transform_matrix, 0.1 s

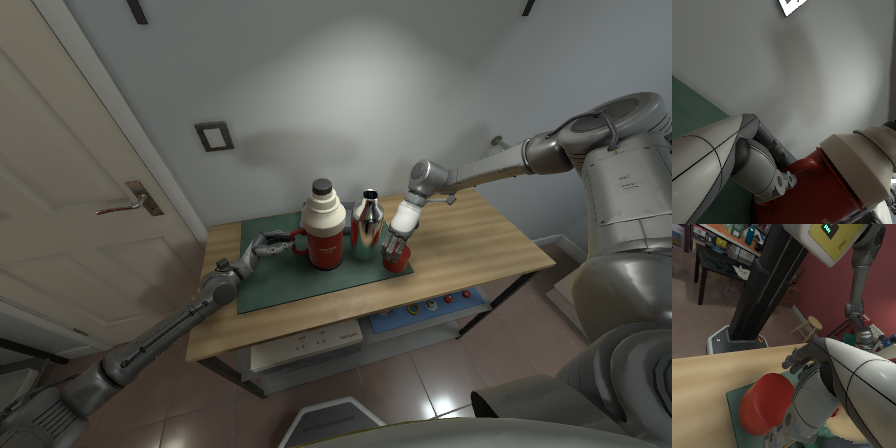R 530 -302 935, 0 0 -100, -66 75 0, 94, tips 10 -3 134, 25 107 135, 6 108 135, -11 103 132. L 602 36 964, 1 -100 0, -100 -1 -1, 8, tips 16 -36 134, 18 -60 135, 6 -61 135, -11 -60 131. Base. Head -11 46. Camera 136 -16 1498, 68 -14 -72, -19 -98 0
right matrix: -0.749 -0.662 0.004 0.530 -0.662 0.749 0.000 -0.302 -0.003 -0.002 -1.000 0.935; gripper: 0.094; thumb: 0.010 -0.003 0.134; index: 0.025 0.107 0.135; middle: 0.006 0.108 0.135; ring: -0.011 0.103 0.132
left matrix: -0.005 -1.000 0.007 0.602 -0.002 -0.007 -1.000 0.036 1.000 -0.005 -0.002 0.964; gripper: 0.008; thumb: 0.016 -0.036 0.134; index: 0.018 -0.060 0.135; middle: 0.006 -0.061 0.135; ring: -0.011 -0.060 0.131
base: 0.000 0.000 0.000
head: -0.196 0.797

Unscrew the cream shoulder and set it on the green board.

right matrix: -0.764 -0.645 -0.004 0.530 -0.645 0.764 0.003 -0.295 0.001 0.005 -1.000 0.984; gripper: 0.098; thumb: 0.009 -0.004 0.134; index: 0.025 0.108 0.135; middle: 0.006 0.111 0.135; ring: -0.011 0.106 0.132
left matrix: 0.001 -1.000 0.007 0.602 -0.001 -0.007 -1.000 0.036 1.000 0.001 -0.001 0.964; gripper: 0.000; thumb: 0.018 -0.077 0.113; index: 0.021 -0.038 0.125; middle: 0.006 -0.049 0.130; ring: -0.011 -0.055 0.129
head: -0.195 0.796
